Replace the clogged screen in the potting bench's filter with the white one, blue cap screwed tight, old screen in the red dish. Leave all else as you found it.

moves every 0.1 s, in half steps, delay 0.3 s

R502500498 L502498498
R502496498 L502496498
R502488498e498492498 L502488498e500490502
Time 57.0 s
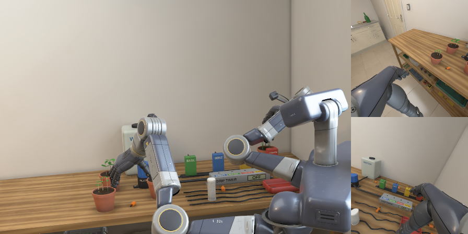C513 R583621712460588524496472596096t515488623i521606624m504606625r487607622l472604602e547624661 L459632625517590541597491479096t515512623i521394624m504394625r487393622l472396602e488636540

R502478500e498480498 L502478500e500480502
R502468500e498472498 L502468500e500470502
R502460498e498466500 L504460498e500462502
R502452498e500458500 L502450498e500456502
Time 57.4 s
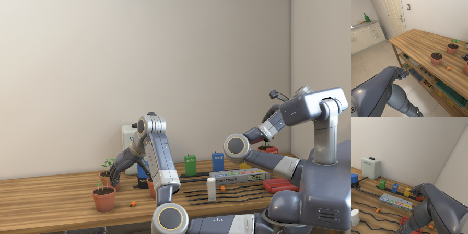C513 R583619712460588524496472596096t515488623i521606624m504606625r487607622l472604602e547623661 L459631624517590541597491479096t515512623i521394624m504394625r487393622l472396602e488635540

R502448498e500454500 L502446498e502452504
R502450498e500456498 L502450498e500454504
R502456498e498460498 L502456500e500458502
R502456498e498460498 L502456500e500458502
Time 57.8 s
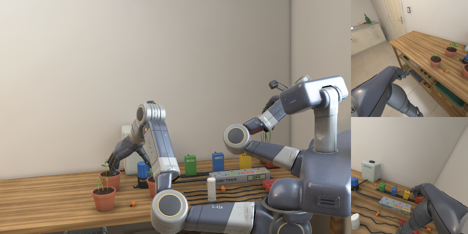C513 R583609712460588524496472596096t515488623i521606624m504606625r487607622l472604602e547615661 L459621624517590541597491479096t515512623i521394624m504394625r487393622l472396602e488627540

R502456498e498460500 L502456498e500458500
R502456498e498460500 L502456498e500458500
R504458500e498460498 L502456498e500458500
R504458500e498462498 L502458498e500460502
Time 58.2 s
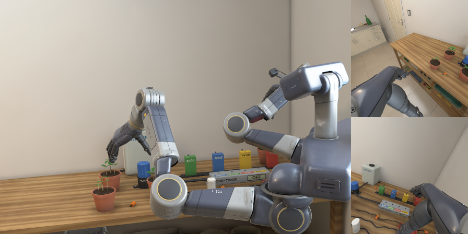C513 R583599712460588524496472596096t515488623i521606624m504606625r487607622l472604602e547604661 L459611625517590541597491479096t515512623i521394624m504394625r487393622l472396602e488616541

R502460498e498466498 L502460498e500462502
R502464498e498468498 L502464500e500464502
R502466498e498468498 L502466500e500466500
R502464498e498468500 L502464498e500466502
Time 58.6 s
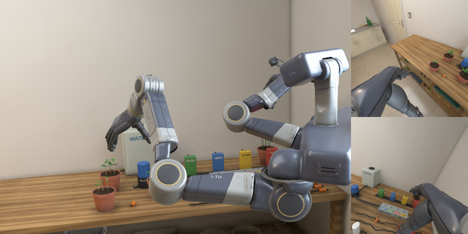C513 R583589713460588524496472596096t515488623i521606624m504606625r487607622l472604602e547595661 L459601624517590541597491479096t515512623i521394624m504394625r487393622l472396602e489607540

R502462498e498466500 L502462498e500464502
R502460498e498464498 L504460498e500462502
R502460498e498464498 L504460498e500462502
R502460498e498466498 L502460498e500462502
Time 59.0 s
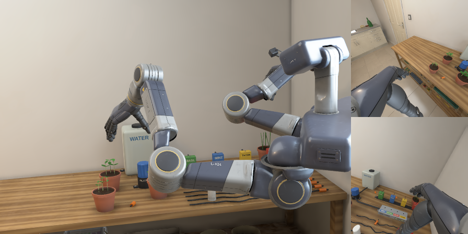C513 R583581712460588524496472596096t515488623i521606624m504606625r487607622l472604602e547587661 L459593625517590541597491479096t515512623i521394624m504394625r487393622l472396602e489599540

R502462498e498466500 L502462498e500464502
R502466498e496468498 L502464498e500466500
R502474500e496472498 L502472498e498470498
R502482500e496482498 L502482498e498480498
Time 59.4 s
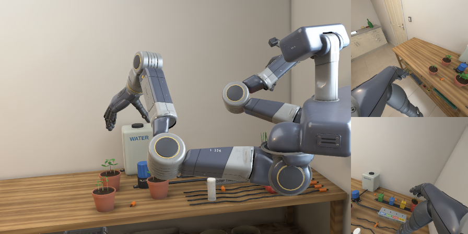C513 R583573712460588524496472596096t515488623i521606624m504606625r487607622l472604602e547578661 L459585625517590541597491479096t515512623i521394624m504394625r487393622l472396602e489590540

hold
R502498498
hold
hold
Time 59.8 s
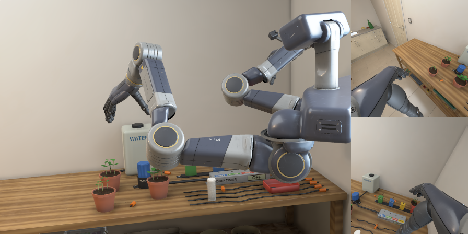C513 R583568712460588524496472596096t515488623i521606624m504606625r487607622l472604602e547571661 L459579625517590541597491479096t515512623i521394624m504394625r487393622l472396602e488584540

hold
B502500498
B507502491
B514504480
B521505469
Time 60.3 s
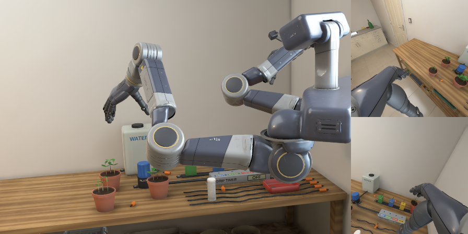C513 R583568712460588524496472596096t515488623i521606624m504606625r487607622l472604602e547571661 L459580625517590541597491479096t515512623i521394624m504394625r487393622l472396602e488584540

B528506461
B534507453
B540508445
B545509438
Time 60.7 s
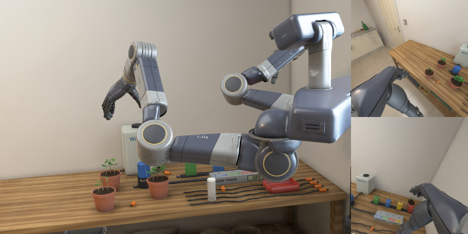C513 R586568715462588527503472596096t515488623i521606624m504606625r487607622l472604602e546572665 L456579637520590540596491472096t515512623i521394624m504394625r487393622l472396602e481584548

B548510432
B550510428
B552510426
B554510426
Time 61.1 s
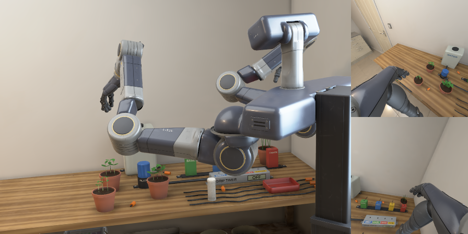C513 R593568723467588534520472594096t515488623i521606624m504606625r487607622l472604602e545572680 L451580668527590535589491455096t515512623i521394624m504394625r487393622l472396602e461584575

B553510426
B552510427
B550510430
B546509435
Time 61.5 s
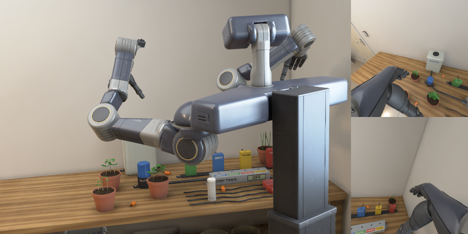C513 R604568729476588540541472587096t515488623i521606624m504606625r487607622l472604602e548571698 L453580709534590528576491436096t515512623i521394624m504394625r487393622l472396602e442584615

B541508442
B537508449
B531507456
B525505465
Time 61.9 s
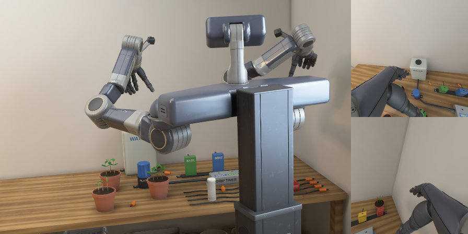C513 R616568734485588544559472576096t515488623i521606624m504606625r487607622l472604602e554571716 L464580746539590520561491421096t515512623i521394624m504394625r487393622l472396602e433583657

B518504475
B511503485
hold
hold
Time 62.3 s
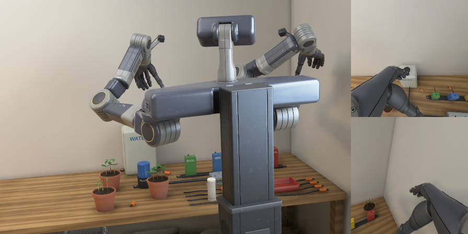C513 R623568735491588546568472568096t515488623i521606624m504606625r487607622l472604602e561571726 L474580766542590515550491414096t515512623i521394624m504394625r487393622l472396602e432583685

hold
hold
hold
hold
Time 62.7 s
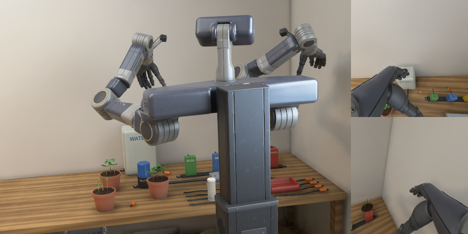C513 R624568734491588546569472567096t515488623i521606624m504606625r487607622l472604602e562571728 L476579768542590515549491413096t515512623i521394624m504394625r487393622l472396602e432583690

hold
hold
hold
hold
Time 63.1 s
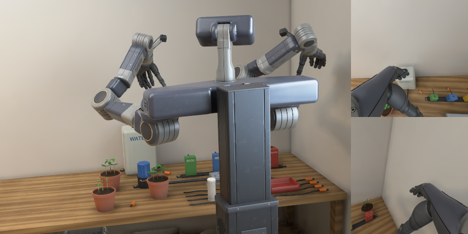C513 R624568735491588546569472567096t515488623i521606624m504606625r487607622l472604602e561571727 L476580769542590514549491413096t515512623i521394624m504394625r487393622l472396602e432584690

hold
Rr500498500
Ri501500500m501500500r500475500l501490505
Ri502500500m502500500r501445484l504460505
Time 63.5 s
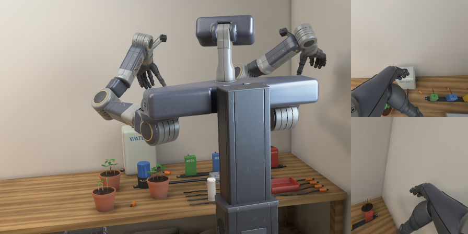C513 R624568735491588546569472567096t515488623i521606624m504606625r487607622l472604602e562571728 L476579768542590515549491413096t515512623i521394624m504394625r487393622l472396602e432584690

Ri502500500r502442458l507438483
Rr502463448l506449456
Rr501489463l503477457
Rl500498475
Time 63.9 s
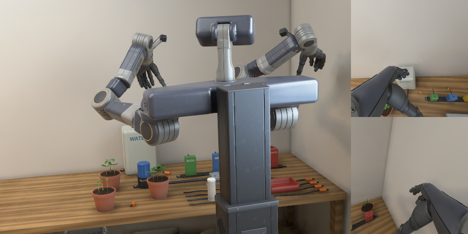C513 R624568735491588546569472567096t515488623i523605624m505606625r488563614l475576610e561571728 L476580769542590515549491413096t515512623i521394624m504394625r487393622l472396602e432584690

Rr501500495l500501494
R494502498500498500500l501500498 L500502498500502502500t500496501i500504501m500505500r500505500l500503502
R476516501500494502500l501500498e459502486 L496514496504512506500
R454534506498490506500e421498467 L492530494508524508500t500496501i500506501m500505500r500505500l500503502
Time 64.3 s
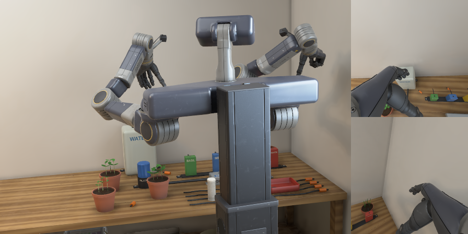C513 R624568735491588546569472567096t515488623i523606624m506606625r490540567l478538562e561571728 L476579769542590515549491413096t515512623i521394624m504394625r487393622l472396602e432583690

R430546509498484508500e400500450 L484544493511536513500t500494500i500506500m500505500r500505500l500504502
R415554510498482508500e398514444 L480552491513544517500t500497500i500502500m500501500r500505500l500504502
R413558510498480508500l500501499e408522442 L482554491513546519500t500486502i500505501m500503500
R417558512496480510500e420532444 L486556493513546519500t500498500i500501500m500501500
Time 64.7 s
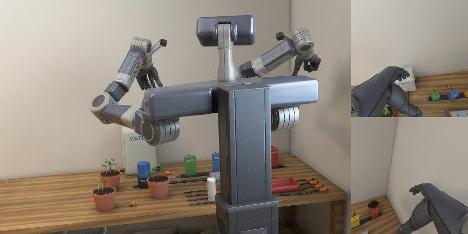C513 R617573736486588545566475571096t515488623i523606624m506606625r491540566l479538560e553571724 L475584768539591513537497407092t515508624i521401626m504399625r488399622l472399604e430587689

R419558512496480510500e429536441 L486556493511548519500t500488501i500507501m500504500
R421558513498480510500e433536437 L486556491509548518500t500481500i500510501m500506500
R419558512498480510500e439540435 L486556491509548516500t500505499i500498499m500501500
R417560512498480510500e443536425 L486556491507550516500
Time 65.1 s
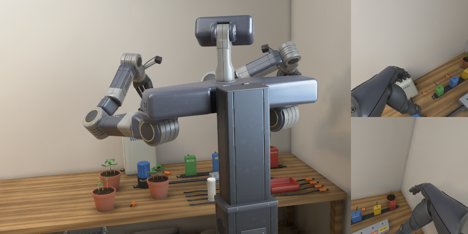C513 R597586739473588539555481581096t515488623i523606624m506606625r491540566l479539559e533575711 L470597767530595510502509400080t515499625i521405626m504402625r488403622l472403606e425599684

R417558512498482510500e451532420 L484556493507550516500
R417558512496482510500e457532420 L484556493505550516500
R417558512498480510500e467538428 L486558491503550516500i500499500
R419560512498480510500e475542437 L488558493503550516500
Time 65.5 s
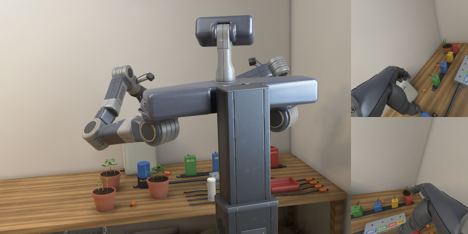C513 R578600742461586533543486589096t515488623i523606624m506606625r491540566l479539559e519583696 L466610766520598506463513408079t515500625i521405625m504404625r488403622l472403606e424609680

R419560514498480510500e482540443 L488556493503550516500
R419558514498480510500e488546447 L488556493501550516500e510504508
R419558512498482510500e492552454 L486556493499550514500e517498519
R417558514498482510500 L486554493499550514500e521496523
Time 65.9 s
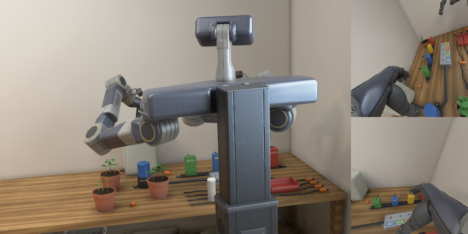C513 R558613745451584524530491595096t515488623i523606624m506606625r491540566l479539559e511591680 L462624764510599503430510429083t515502624i521403625m504404625r488403622l472403606e425613680

R417558514498480510500 L488556491497550514500e523492527
R419560512498480510500 L486558491497548514500e523490529
R419558512498482510500 L488560493497544514500e525492529
R417558514498482510500 L492564496497536512500e523498523
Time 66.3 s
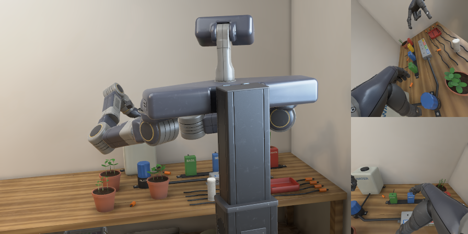C513 R539627749442580514516495599096t515488623i523606624m506606625r491540566l479539559e509601669 L458637763500600501408501461083t515502624i521404625m504404625r488403622l472403606e428614684

R417558514498480510500 L496562496498522506500
R417558514498480510500 L500558496
R417558514498482510500 L502554498500502502500
R421556513498482508500e505520512 L502550498
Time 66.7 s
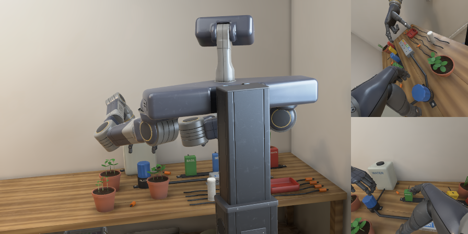C513 R519640752435576502501498600096t515488623i523606624m506606625r491540566l479539559e509606663 L455651762492600499401492490083t515502624i521404625m504404625r488403622l472403606e433613689

R437546511500484506500e505514518 L502546498
R456532508500490506500 L502538498
R478516503 L504522498
hold
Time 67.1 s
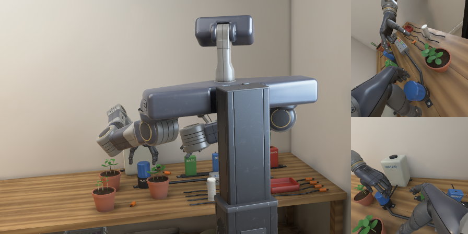C513 R501653755430571491487500599096t515488623i523606624m506606625r491540566l479539559e510612664 L455663762491600499401491493083t515502624i521404625m504404625r488403622l472403606e435618689

R502498498
hold
R502498498500498500500
L502498498
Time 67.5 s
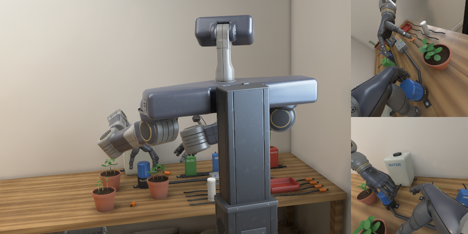C513 R496656756429570488484500599096t515488623i523606624m506606625r491540566l479539559e511614665 L455668762491600499401491493083t515502624i521404625m504404625r488403622l472403606e436620688

L504496498
L504496496
hold
hold
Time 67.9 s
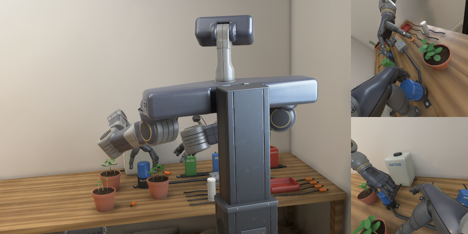C513 R496656756429570488483500599096t515488623i523606624m506606625r491540566l479539559e511614665 L455668762491600499401491492083t515502624i521404625m504404625r488403622l472403606e436620688

hold
L506502500t500494500i500506500m500505500r500505500l500502501
L508506500t500487500i500513500m500512500r500512500l501508503
L506506498t500488500i500513500m500512500r500512500l501509503
Lt500488500i500513500m500512500r500512500l500509502
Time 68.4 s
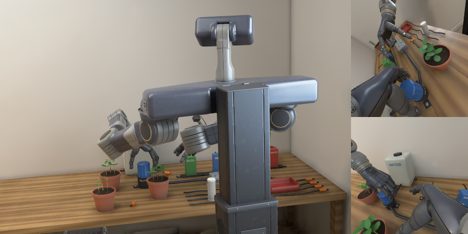C513 R496656756429570488483500599096t515488623i523606624m506606625r491540566l479539559e511614665 L455667762491600499401491492083t515502624i521404625m504404625r488403622l472403606e436620688

L502498498t500489500i500512500m500512500r500512500l500514501
Lt500490500i500505500m500510500r500511500l500512500
Lt500495500i500503500m500501500r500505500l500507500
Lt501477496i499512498m500505498
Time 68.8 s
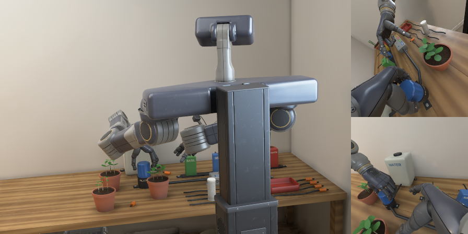C513 R496656756429570488483500599096t515488623i523606624m506606625r491540566l479539559e511614665 L456669762491600499401491492056t515489624i521418625m504417625r488417622l473412609e436621688

Lt503461488i499521495m500510496
Lt503456485i499525494m500513496
L504498498500498500500t503456484i499528493m501517496r500501500l500501500
L504496500500490500500i499529493m501518496r500504500l500504500
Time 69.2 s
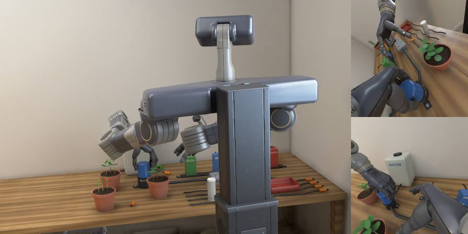C513 R496656756429570488483500599096t515488623i523606624m506606625r491540566l479539559e511614665 L456669762491600499401491493049t516485625i521421626m504420626r488426622l472424609e436621688

L504498500502476500500
L504498500502454500500t504459485i498527493m501517496
L504498502500432500500t506462487i498524494m500516496r500506499e472532453
R502500500 L502498504500412502500t509466490i498520496m499515497r500506499
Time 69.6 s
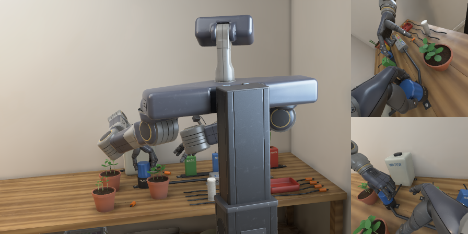C513 R496656755429570488483500599096t515488623i523606624m506606625r491540566l479539559e511614665 L456669762491600499401491489046t515482624i522422625m504420625r488427622l472425610e436621688

L502498504500398502500t510469491i498518496m499514497r501505499
L502498502500392500500t507470492m500513497r501503499
L502498500500394500500t502472493i498518496m501511497r500499500e509546466
L502498500500398500500r500499500
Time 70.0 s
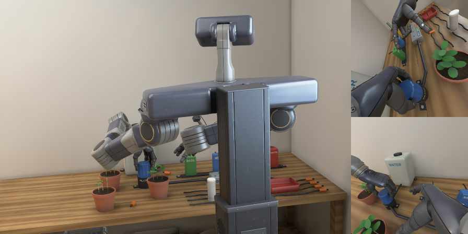C513 R496656755429570488483500599096t515488623i523606624m506606625r491540566l479539559e511614665 L456669762492600495417491446047t513484624i522423625m504421625r487429622l472427610e430628678

L502498500500398500500t500469492i499520496m501512497r500501500
L500498500500396502500t500467491i499522496m501513497r501503499
L500498498498394502500t501466490i499522495
L498498498498392500500
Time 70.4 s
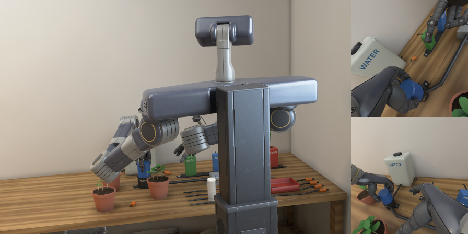C513 R496656756429570488483500599096t515488623i523606624m506606625r491540566l479539559e511614665 L457668763499600491481491402047t518483624i521422625m504421625r487429622l472427610e431638670

L498498498500392500500m500514497e538480558
L498498498498392502500
L498498496498392500500e555472566
L498498496500392500500
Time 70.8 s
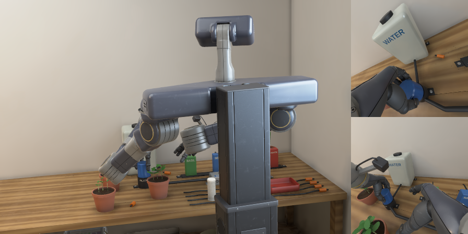C513 R496656756429570488483500599096t515488623i523606624m506606625r491540566l479539559e511614665 L457668763506600493558491419047t517483624i522422625m504421625r488430621l472427610e439640676

L498498496498394500500t499466490m501513497
L500498494498402500500
L502498494500412500500e536442546
L502498494500420500500t498467491i498521496e518424543
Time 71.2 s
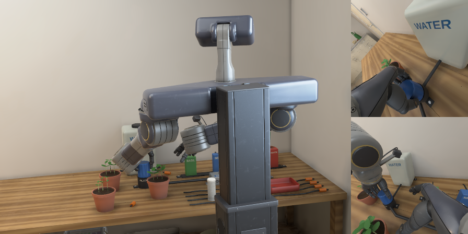C513 R496656756429570488483500599096t515488623i523606624m506606625r491540566l479539559e511614665 L456668764509600500599491488046t518484624i522422625m503422625r488430621l472427610e450634690

L500498494500424498500
L502498494500434498500
L504498494500464498500
Lt499468491i499520496m501512497r500501500
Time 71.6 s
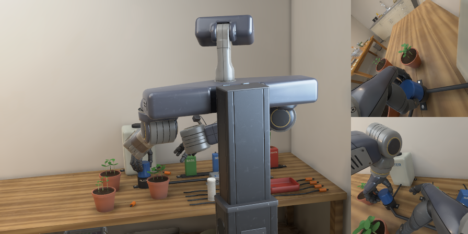C513 R496656756429570488483500599096t515488623i523606624m506606625r491540566l479539559e511614665 L455668764507600505584492554046t517484624i522422625m504421625r488430621l472427610e459623700

hold
hold
L502498496500500500500
hold
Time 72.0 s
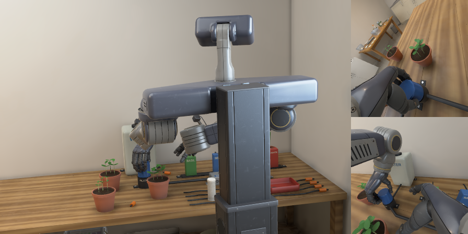C513 R496656756429570488483500599096t515488623i523606624m506606625r491540566l479539559e511614665 L455668763505600507563491577047t516484625i521422625m504422625r488430621l472427610e464617704

hold
hold
L504498496502508498500t499476495i499514498m500509498
L506498496500514498500t500492499i500505499m500503499r500501500
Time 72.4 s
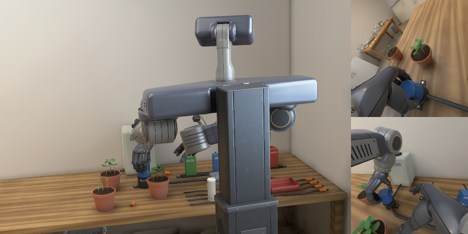C513 R496656756429570488483500599096t515488623i523606624m506606625r491540566l479539559e511614665 L455668763505600507562492578047t516484624i522423625m504422626r488430621l472427610e465616704

L504498496500520498500t500501500i500499500m500499500r500499500l500499500
L504498498502530498500t499502500i500498500m500498500r500497500l500497500
L504498498502552498500t498503500i500497500m500497500r500496500l500496500e463524480
L502498500500574500500t498503500i500496500m500496500r500495500l500495500
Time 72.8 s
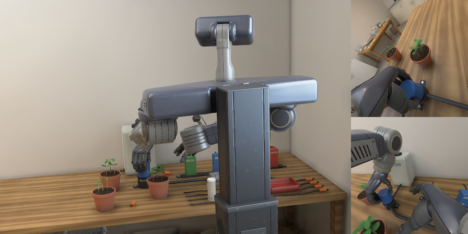C513 R496656756429570488483500599096t515488623i523606624m506606625r491540566l479539559e511614665 L455668763505600506566492575048t517485625i522422626m504422626r488430621l472427610e464617703

L502502500500592500500t499508500i499492500m500491500r500487500l501489500
L502502502500606500500t499505500i499495500m500495500r500488500e430528451
L504500500500612500500i499498500m500499500
L504498498500614500500i500501500l500497500
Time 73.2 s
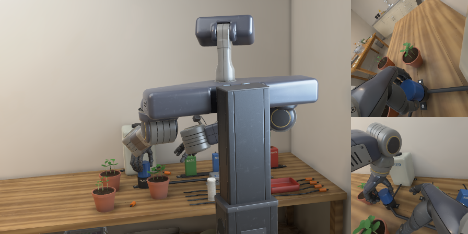C513 R496656756429570488483500599096t515488623i523606624m506606625r491540566l479539559e511614665 L456668763508600504589491545055t516488625i522418626m504418626r488426622l472423610e456623699

L506498498500614500500t500499500e431512437
L506498498500614500500
L506498498500614498500
L506498498500612498500l500498499e454498446
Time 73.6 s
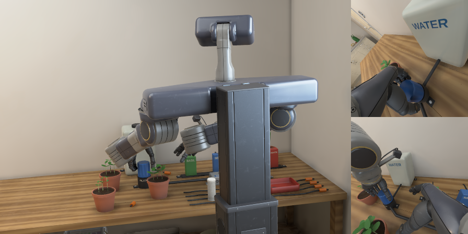C513 R496656756429570488483500599096t515488623i523606624m506606625r491540566l479539559e511614665 L456668764508600497593491463064t515493625i521414626m504414626r488414622l473413610e440629687

L504498498502606500500e460482460
L504496498502598500500l499498499
L502496498500594498500
L502496498500594498500e496484508
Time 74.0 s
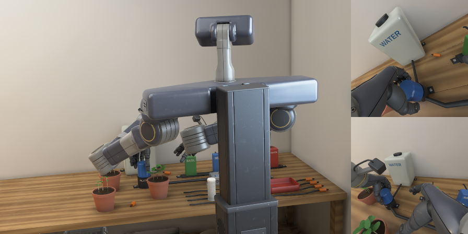C513 R496656756429570488483500599096t515488623i523606624m506606625r491540566l479539559e511614665 L457669763503600491531490405063t515492625i521414626m504414626r488414621l473412610e428630674

L502496498500596500500
L502498496502598500500
L502498496502598500500
L500498496500602500500
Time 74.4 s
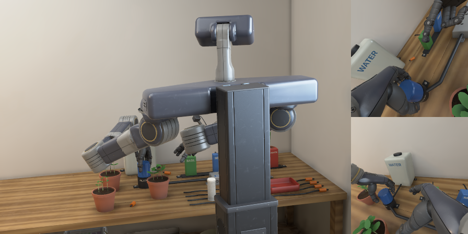C513 R496656756429570488483500599096t515488623i523606624m506606625r491540566l479539559e511614665 L457668763496600491458491410063t515492625i521414626m504414626r488414621l473413610e424626671

L502498496500606500500
L502498496502598500500
L502498496502580500500
L502498496500548500500
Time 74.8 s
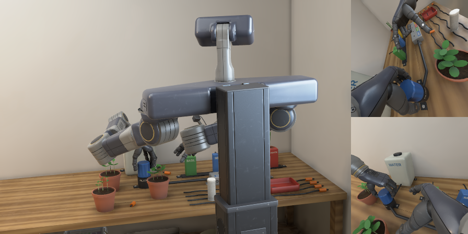C513 R496656756430570488483500599096t515488623i523606624m506606625r491540566l479539559e511614665 L456668762492600496407491463063t515492625i521414626m504414626r488414621l473414610e430621682

L500498496500518502500
hold
hold
L502498498
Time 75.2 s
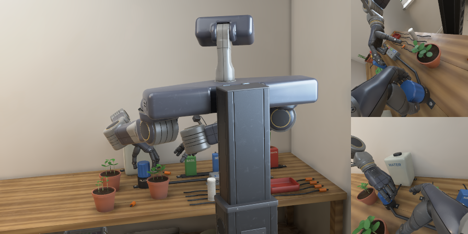C513 R496656756429570488483500599096t515488623i523606624m506606625r491540566l479539559e511614665 L456668762492600502403492521063t515492625i521414626m504414626r488414621l473414610e441613695

L504498498500500500500
L504498498500498500500t500494500i500506500m500507500r500507500l500502499
L504498498500494500500t500498500i500504500m500504500r500505500l500504499e496494498
L502498496500490500500t501485499i500507500m500504499r500505500l500505499
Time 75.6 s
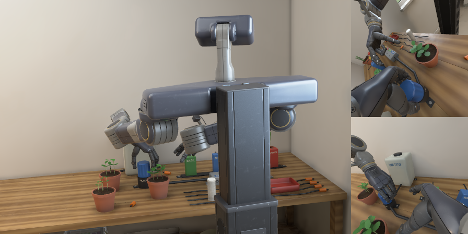C513 R496656756429570488483500599096t515488623i523606624m506606625r491540566l479539559e511614665 L456668762491600502403491522063t515492625i521414626m504414626r488414621l473414610e442613695

L502498496500488500500t500496500m500505500r500504500l500501500
L504498496500484500500t500502500i500505500m500505500r500505500l500505500
L504498498500478500500t501494499m500501499r500505500l500506500
L502498498500464500500t503473495i499511498m500504499
